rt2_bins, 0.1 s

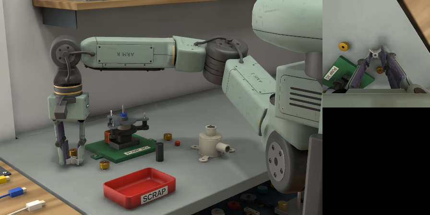R 753 153 25, 0 0 -100, 71 70 0, 25. Camera -213 703 444, 73 -63 -27, -65 -76 -1

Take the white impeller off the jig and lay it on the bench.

0 128 128 128 128 128 128 218
